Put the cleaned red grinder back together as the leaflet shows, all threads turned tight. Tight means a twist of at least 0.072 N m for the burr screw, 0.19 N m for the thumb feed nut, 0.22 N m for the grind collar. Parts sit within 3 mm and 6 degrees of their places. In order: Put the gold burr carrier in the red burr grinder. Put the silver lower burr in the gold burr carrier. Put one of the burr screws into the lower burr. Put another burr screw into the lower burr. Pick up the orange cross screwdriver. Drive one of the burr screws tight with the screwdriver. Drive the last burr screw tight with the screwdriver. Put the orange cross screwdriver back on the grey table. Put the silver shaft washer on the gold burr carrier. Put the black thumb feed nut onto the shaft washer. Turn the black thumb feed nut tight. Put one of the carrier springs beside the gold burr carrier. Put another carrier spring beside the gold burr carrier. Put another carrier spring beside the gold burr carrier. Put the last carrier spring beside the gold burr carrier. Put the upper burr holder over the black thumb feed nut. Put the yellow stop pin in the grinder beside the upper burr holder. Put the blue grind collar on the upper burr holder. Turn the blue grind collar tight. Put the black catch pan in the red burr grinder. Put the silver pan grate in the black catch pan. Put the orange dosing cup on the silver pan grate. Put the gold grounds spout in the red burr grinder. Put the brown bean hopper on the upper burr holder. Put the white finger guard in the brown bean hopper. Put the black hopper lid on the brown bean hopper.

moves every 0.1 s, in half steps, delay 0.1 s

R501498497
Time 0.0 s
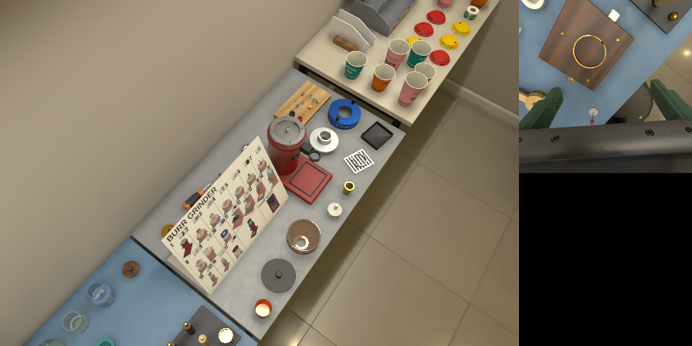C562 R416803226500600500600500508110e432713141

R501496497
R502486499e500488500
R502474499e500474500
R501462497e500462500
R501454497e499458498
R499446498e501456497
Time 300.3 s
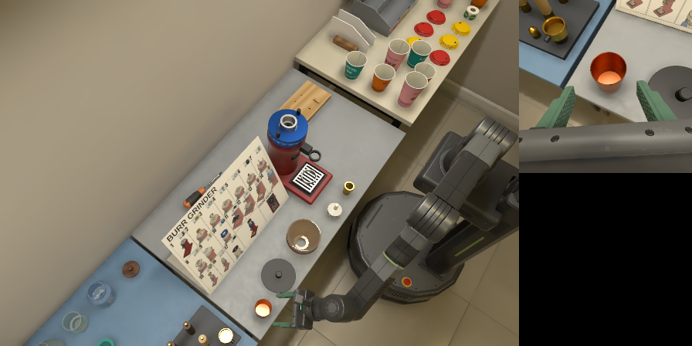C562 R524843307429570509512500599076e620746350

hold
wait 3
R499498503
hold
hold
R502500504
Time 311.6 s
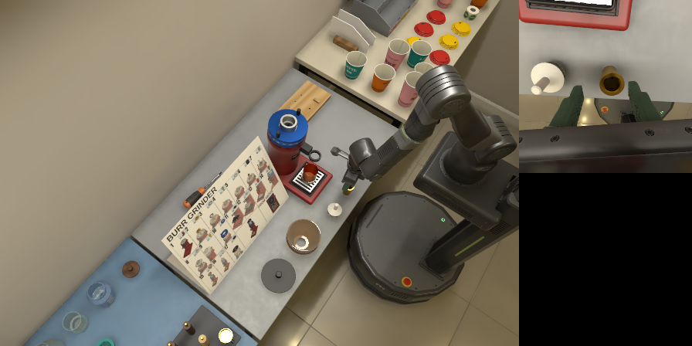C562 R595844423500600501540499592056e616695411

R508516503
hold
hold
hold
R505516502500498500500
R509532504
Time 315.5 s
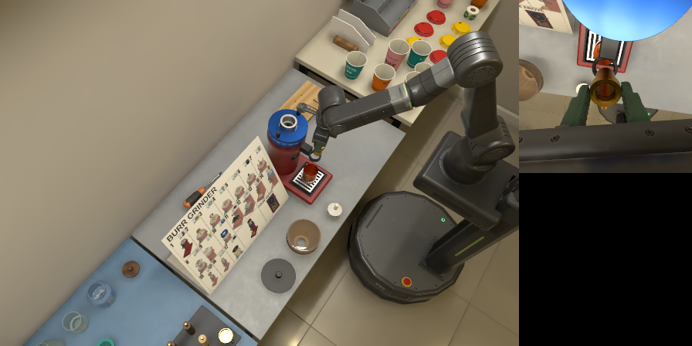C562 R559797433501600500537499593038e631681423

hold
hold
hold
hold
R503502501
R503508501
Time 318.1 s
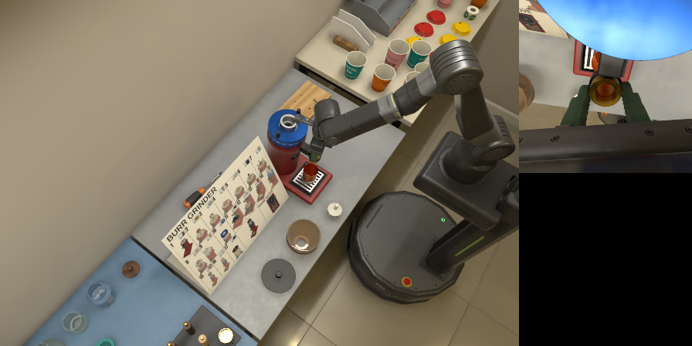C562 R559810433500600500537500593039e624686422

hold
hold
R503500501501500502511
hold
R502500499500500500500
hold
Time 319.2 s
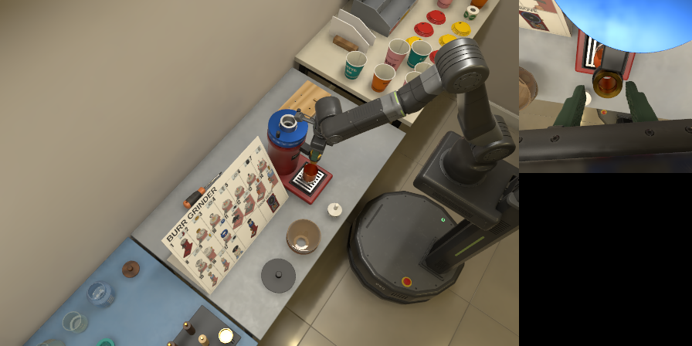C562 R558803430500600501534499594049e628684421

R477504401500474500500
R474536382500470500500
R474554381498468501500
R475566387498468501500
R476576393498468501500
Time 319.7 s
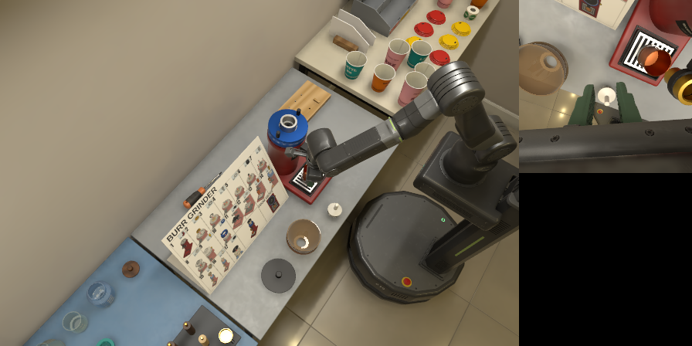C562 R551813401500600501508499600026e620693405

R480584406498470501500
R485588424498474501500
R490580451498480501500
R497562477498488501500
R500536496
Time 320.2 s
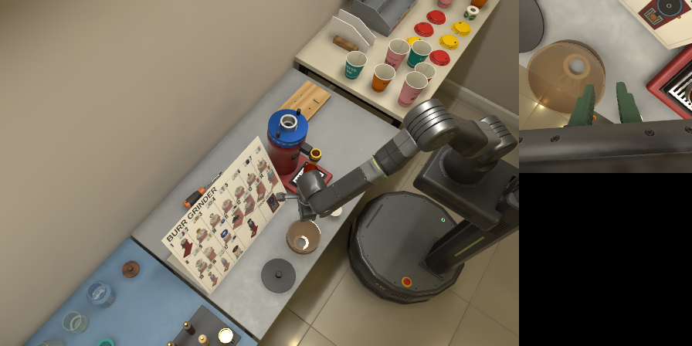C562 R547834384500600500486500599026e611708393

R500514500
R503502501500500500500
hold
R503498501
R503508501
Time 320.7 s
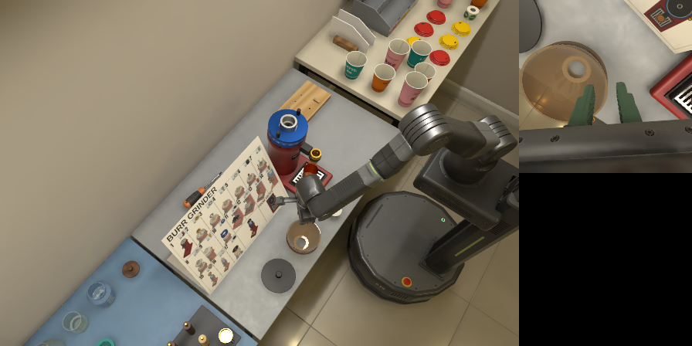C562 R547836384500600500486500599026e610709393

R504528503
R504540503
R504538503
R503526501
hold
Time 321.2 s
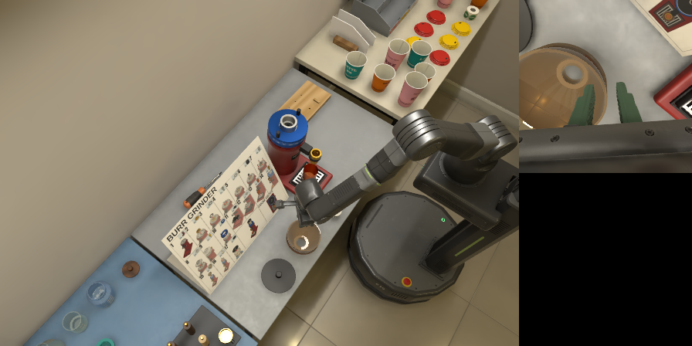C562 R547845384500600500486500599026e607715392

hold
R503498501500500500474
hold
hold
hold
hold
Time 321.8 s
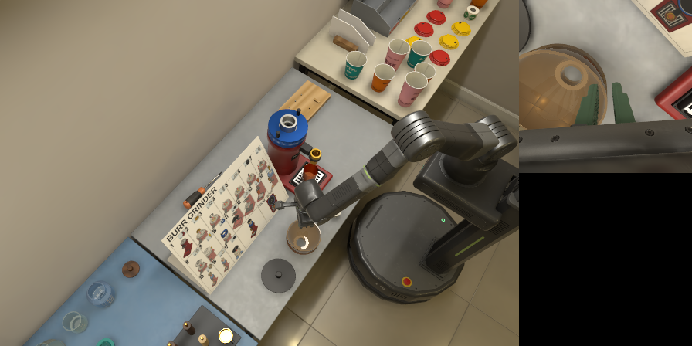C562 R547845384500600500486500599003e606715391

hold
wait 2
R503476501
R502452504
R500422513498504501500
R501402527500510500500
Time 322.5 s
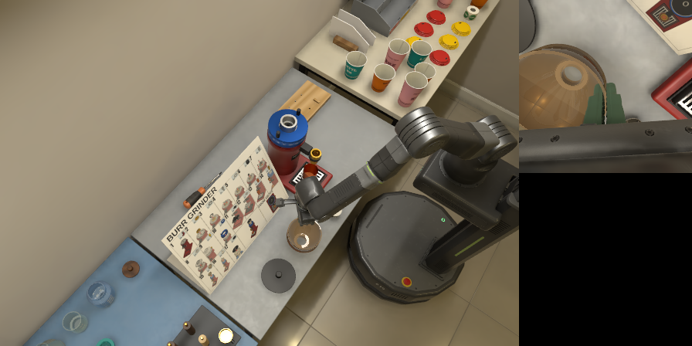C562 R547833386500600500488500599003e610709394

R497390547500512500500
R496390561500514500500
R493392573500516500500
R493394578500516500500
R494398582500516500500
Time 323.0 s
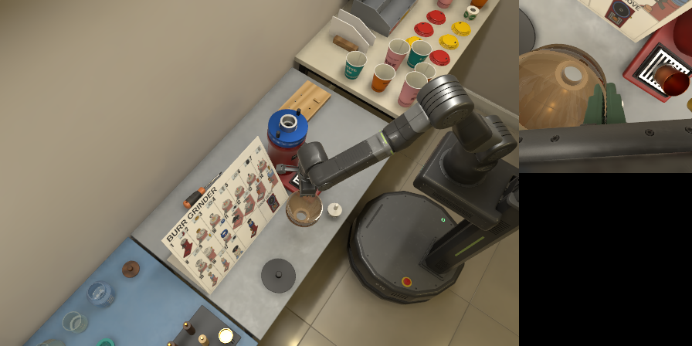C562 R545805404500600500502500600003e620693407

R494400584500516500500
R494402587500516500500
R495404589500516500500
R494408591502516499500
R492410592502518499500
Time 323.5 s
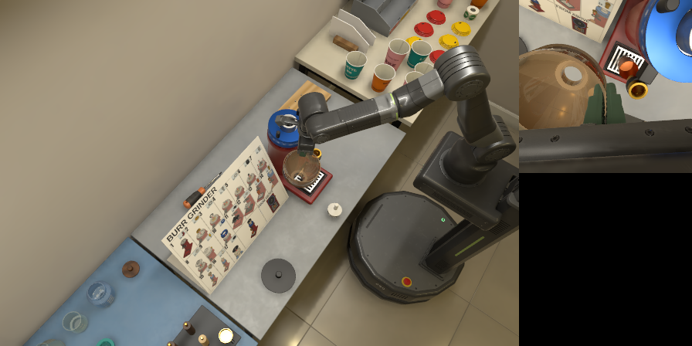C562 R543782425500600500515500599003e627684419

R492414597500518500500
R492416601500516500500
R492424606500516500500
R491438608500516500500
R492468606500514500500
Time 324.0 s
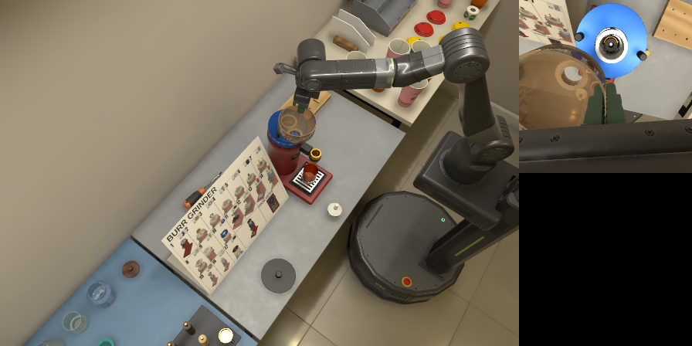C562 R540761452500600500531500595003e628683431

R494500591500512500500
R498522557500510500500
R501530524
R502520504
hold
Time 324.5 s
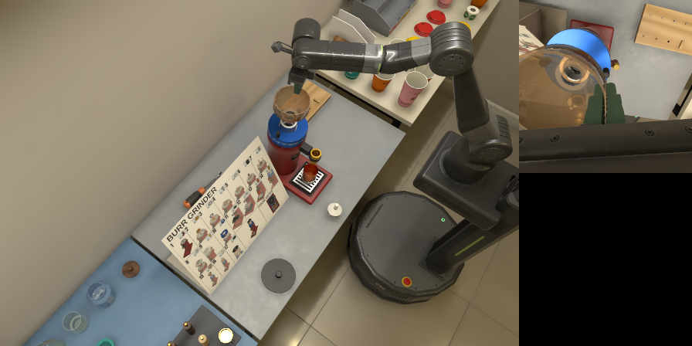C562 R539765466501600500537500593003e624687437

hold
hold
R503500501
R503504501
R503508501
R504508500
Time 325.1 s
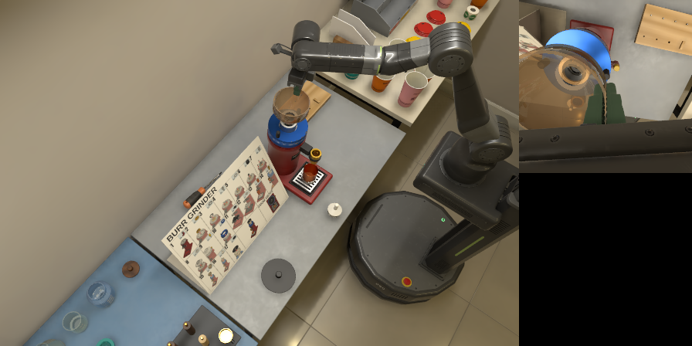C562 R539767466501600500537500593003e624687437

R504508500
R503506501
R503508501
R503508501
R504508500
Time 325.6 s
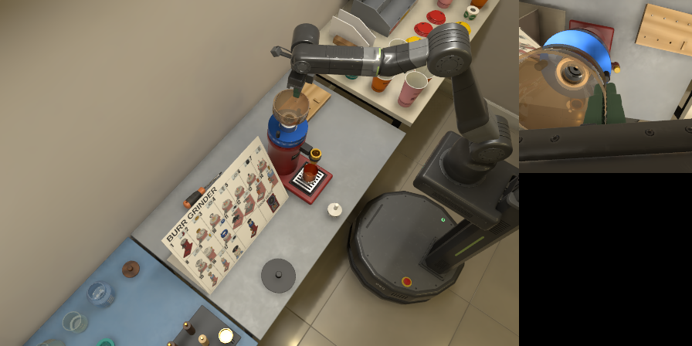C562 R539770466501600500537500593003e623687437

R504508500
R503506501
R503504501
hold
hold
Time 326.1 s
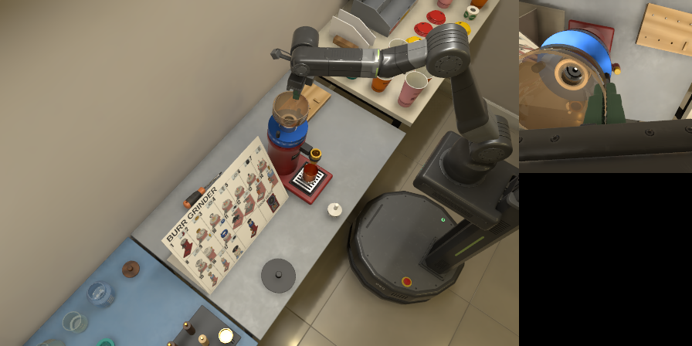C562 R539772466501600500537500593003e623688437

hold
hold
R503498501500500500515
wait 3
R504496500
R504486500
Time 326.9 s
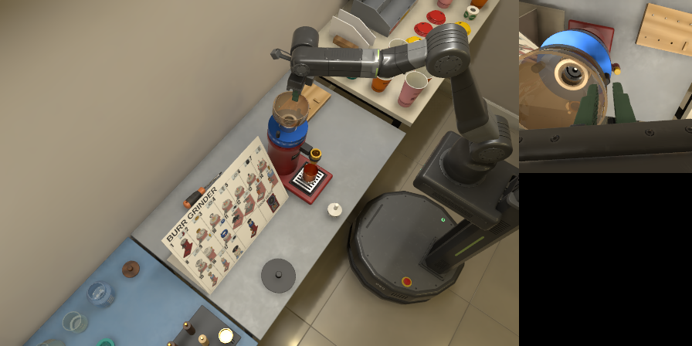C562 R539772466501600500537500593018e623688437

R503474501
R503464501
R506458499498500501514
R520452492498498501500
R539452480500494500500
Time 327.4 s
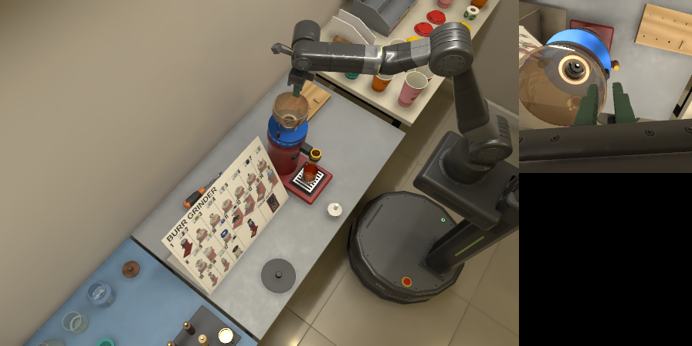C562 R539764465501600499537501593018e626685437

R563474460500490500500
R579502445500488500500
R586528432500486500500
R584544427500486500500
R579560422500486500500
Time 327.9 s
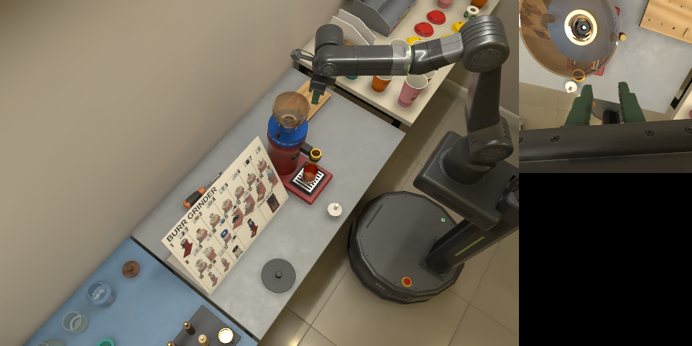C562 R557763452500600500527500596032e644674430

R572568422500484500500
R566574420500484500500
R560578421500484500500
R554584422500484500500
R549588425500484500500
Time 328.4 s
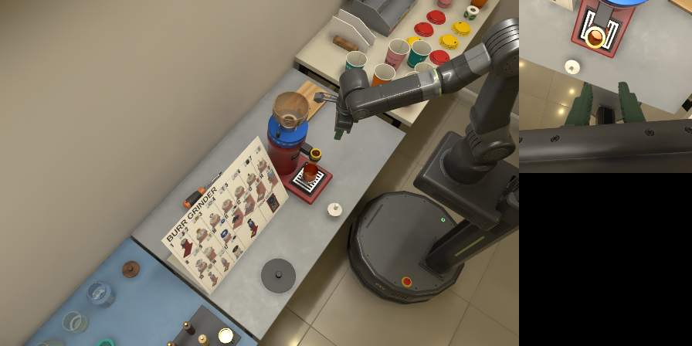C562 R576785429500600501511499599032e650671422

R541594427498484501500
R534598428498484501500
R526600430500484500500
R518604434500484500500
R506610443498486501500
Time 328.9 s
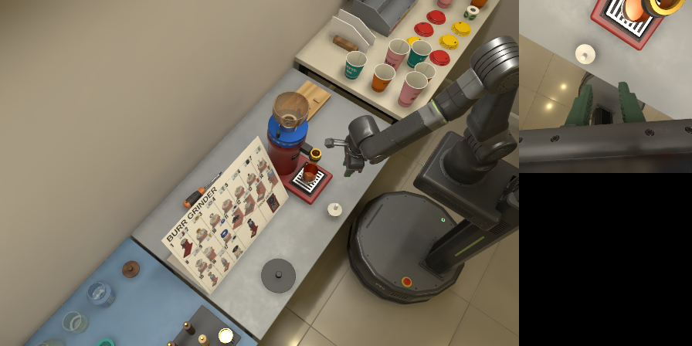C562 R584809411500600501498499600032e638679410

R497612452498486501500
R490606467498488501500
R488596481498490501500
R492574493498494501500
R496548497
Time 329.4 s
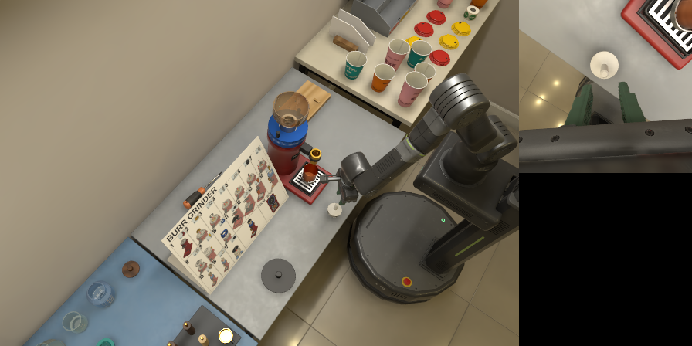C562 R582839401500600500487500599032e619696399

R500522500500498500500
hold
hold
hold
R504518503
R506538503
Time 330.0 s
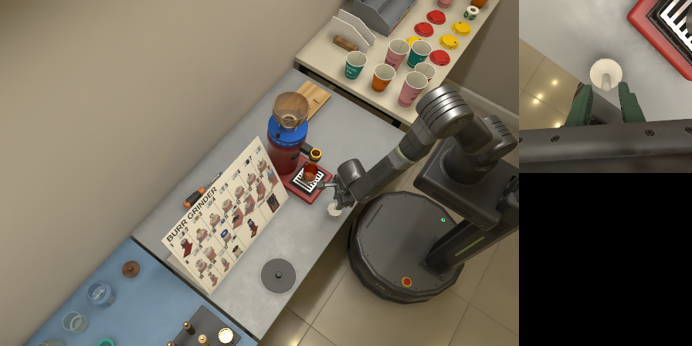C562 R582843401500600500486500599032e616699398

R504544503
R501534502
R501518502
R503506501
hold
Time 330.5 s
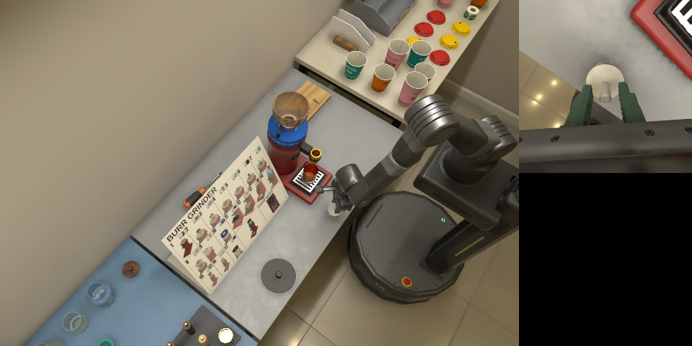C562 R582851402500600500486500599032e612705396

R502498499498500501468
hold
hold
hold
hold
